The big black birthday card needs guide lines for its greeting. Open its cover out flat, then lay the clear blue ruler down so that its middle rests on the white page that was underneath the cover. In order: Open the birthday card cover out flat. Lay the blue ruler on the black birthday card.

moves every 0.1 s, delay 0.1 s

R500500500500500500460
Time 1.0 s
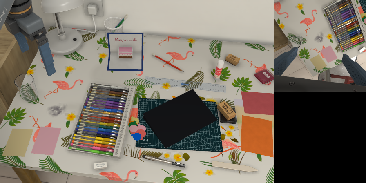C550 R427658413500600500571500429128e422601309

R506502497499500500460
R516506492498501499460
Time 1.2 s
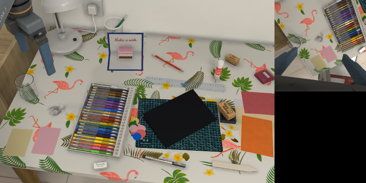C550 R428659413500600500571500429127e422601309

R527511486498501498460
R536514481497501497460
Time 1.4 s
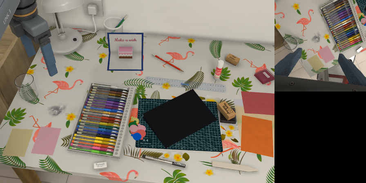C550 R434661410501600498570498429088e423601307

R542516478496502496460
R543517477496502496463
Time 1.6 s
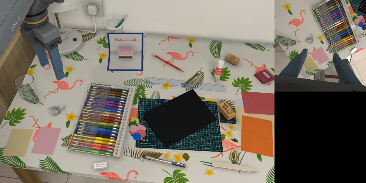C550 R443665405503600495569494428052e424600304

R544517478495501496500
R545517479495501496500
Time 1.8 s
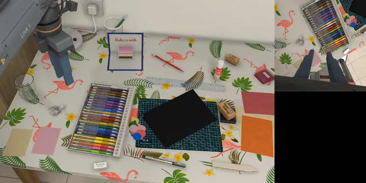C550 R453669400506599492568490427036e425600303

R545517483495502495500
R546517486494502495500
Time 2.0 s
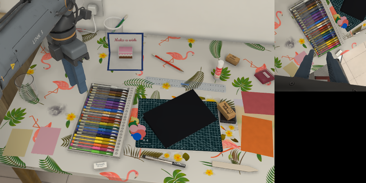C550 R463672395509599488567485427036e426600303

R548518492493502495500
R549517497493503494500
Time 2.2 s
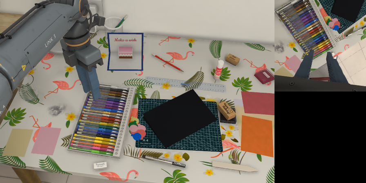C550 R473677393511598483565480427036e428601307

R548517504493503493500
R547516511492503492500
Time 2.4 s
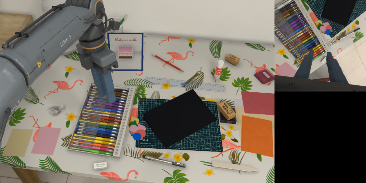C550 R484680393515596477562473426036e432603313

R546515519491503492500
R543514525491503492500
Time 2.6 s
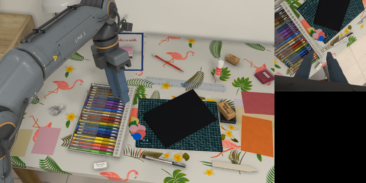C550 R494684397519593470558464427036e437607323

R540513530492503492500
R537512532492503492500
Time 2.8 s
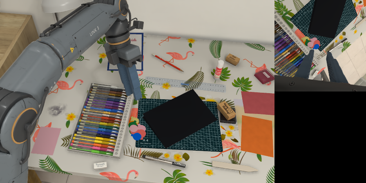C550 R504687403524590463555457428036e442613334

R534513532491503492500
R533516532491503493500
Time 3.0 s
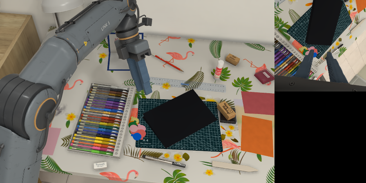C550 R512689410527586456550449430036e448621346

R531520528492503493500
R528524524492503492500
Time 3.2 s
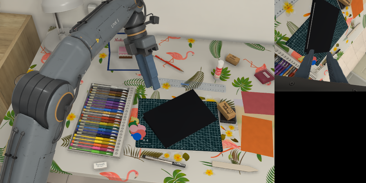C550 R519694417530581450546442433036e453632357

R523528518492502493500
R519532512493502494500
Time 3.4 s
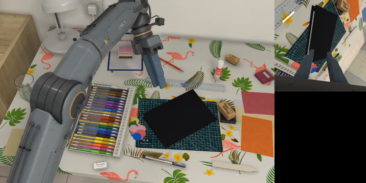C550 R524700421533577445541436436036e456643365

R513529506495502495500
R507524502496501496500
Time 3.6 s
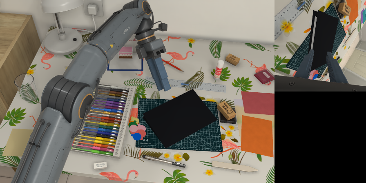C550 R527707422534573441538431438036e458650369

R502515500
hold
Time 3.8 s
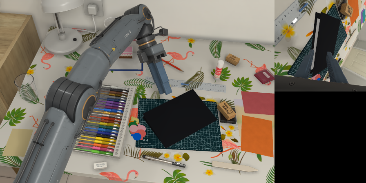C550 R528710422535571439536430439036e458652370

hold
R500501500
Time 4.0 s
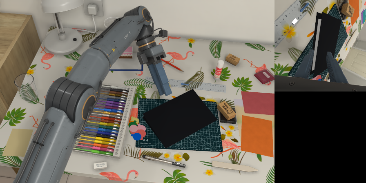C550 R528711422536571439536430439036e458652370

R502506498500500499500
R503511495
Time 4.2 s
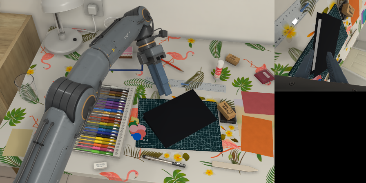C550 R528712422536571439536429439036e458651370

R505511493
R506507490
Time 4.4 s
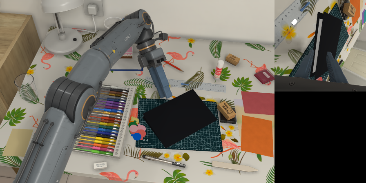C550 R529714420536571439536429439036e459650369

R507503488
R507498488
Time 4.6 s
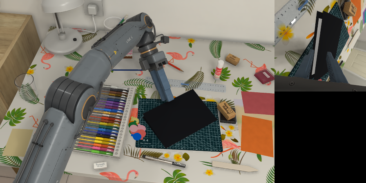C550 R531715418536571439536429439036e459648367

R507488489501500501500
R506478490504500502500
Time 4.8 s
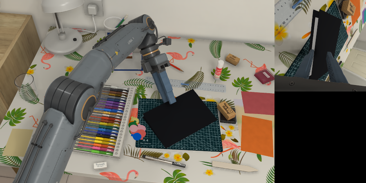C550 R532713415536571440536430439036e460646365

R508470486508500505500
R511464482511500507500
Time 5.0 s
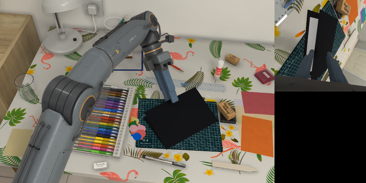C550 R534707412534576444538435435036e460640360

R514463477513500508500
R517467473515500509500
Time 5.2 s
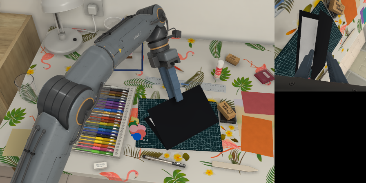C550 R537698407529583452542444429036e461632352

R519474469515500510500
R519480467515500510503
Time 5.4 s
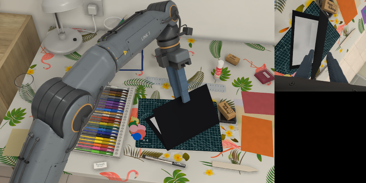C550 R541692400523590462546456423036e462625343

R521488465516500510500
R521495465516500509500
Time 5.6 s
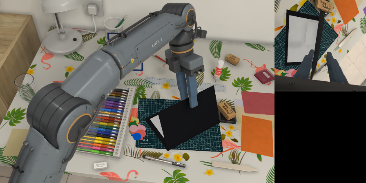C550 R545689393516595474549469418039e463620334

R521504465515500509500
R521510466515500510500
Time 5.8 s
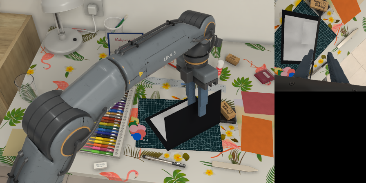C550 R550690385509598485550483415039e464617326

R521518466515500510500
R520524467515500509500
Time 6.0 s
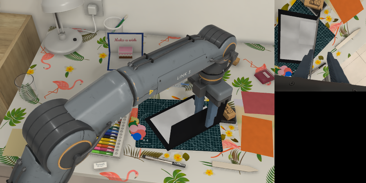C550 R555694377501600497551497414039e467615319

R518529470515500509500
R516532474514500508500
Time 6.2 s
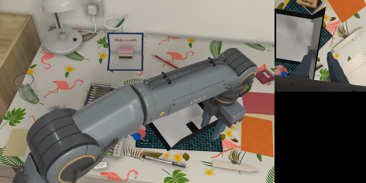C550 R559700370495599509551511415039e471616314

R512532480512500507500
R509530485509500506500
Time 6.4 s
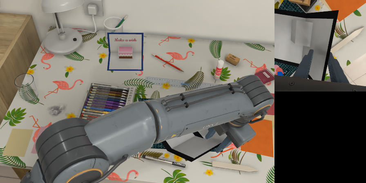C550 R561707366489598519550522416039e474617311

R506527490505500503500
R504521493502500501500
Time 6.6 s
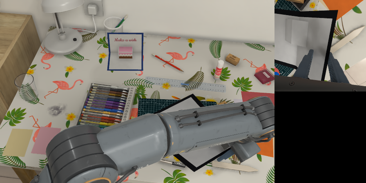C550 R563713363486596523549527417039e478618310

R505512492
R507504490
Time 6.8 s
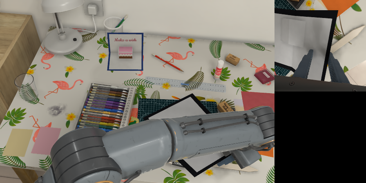C550 R564716362485596524549529418041e479619309

R505500492
hold
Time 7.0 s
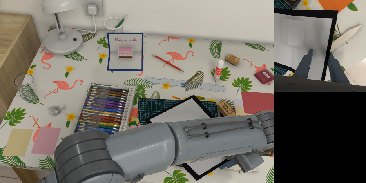C550 R565716360485596524549528418041e480620308

hold
R498501503
R496501506
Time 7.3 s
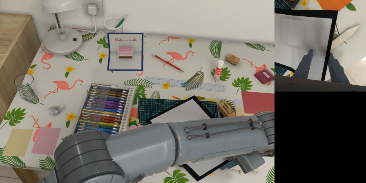C550 R565716360486596524549528417041e480620308

R495501509
R494501511
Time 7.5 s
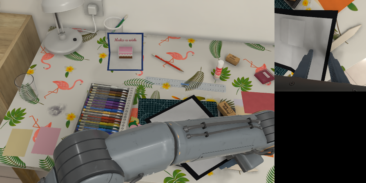C550 R564716361486596524549528417041e479619309

R494501510
R496501507
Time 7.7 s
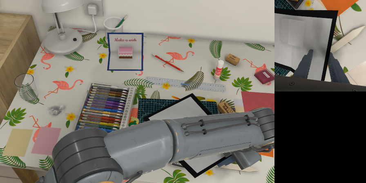C550 R563716364486596524549528418041e478619310

hold
R499501502
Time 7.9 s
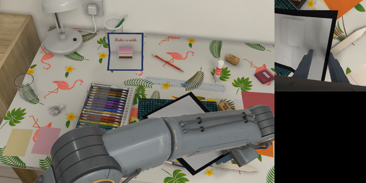C550 R562716365486596524549528417041e478619310

R499501501
hold
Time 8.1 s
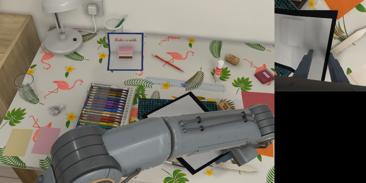C550 R562716365486596524549528418041e478619310

R499501500499500499519
hold
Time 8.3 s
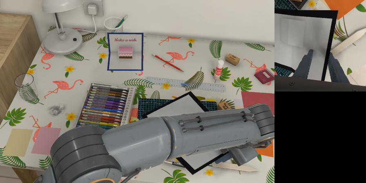C550 R562716365486596524549528417041e478619310

hold
hold
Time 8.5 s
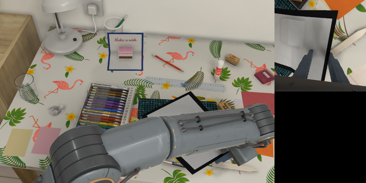C550 R562716365486596524549528417041e478619310

hold
hold
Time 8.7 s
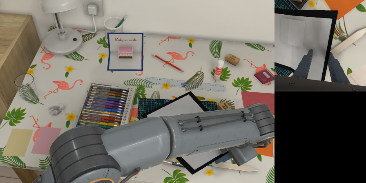C550 R562716365486596524549528417059e478619310

R500499500500500500518
R501498499
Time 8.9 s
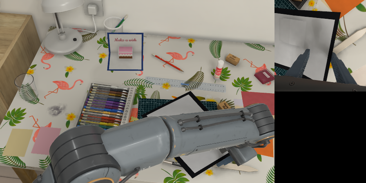C550 R562716365486596523549527417070e478619310

R501498498
R501498498
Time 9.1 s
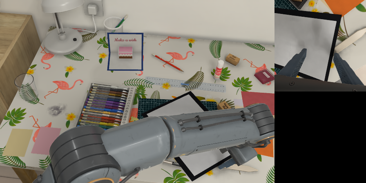C550 R562716365486596524549527417078e478619310

hold
hold
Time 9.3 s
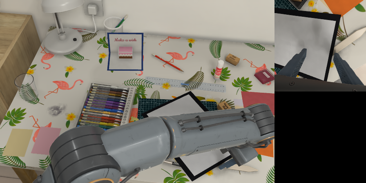C550 R562716364486596524549527417078e478619310

hold
R498492509499503500500
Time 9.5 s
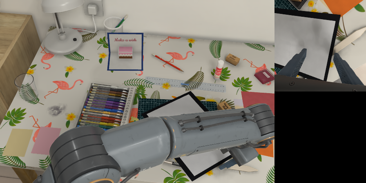C550 R562716364486596524549527417078e478619310

R496483519497507499500
R494482531496510499500
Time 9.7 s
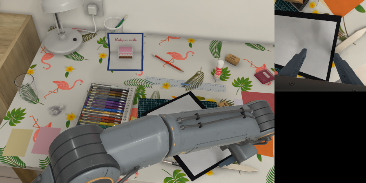C550 R562712369488597522545525414078e476618312

R492486540495511499460
R491492546495511499460
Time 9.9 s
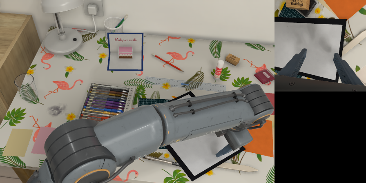C550 R560709377490598520538522410078e475619316

R491496549496511499460
R491500550496511499500
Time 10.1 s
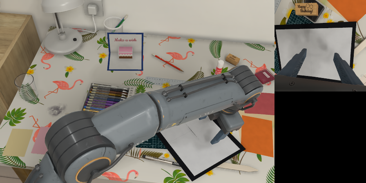C550 R558708388492598517530518406076e475621321

R490500550496511499460
R490500549496511499470
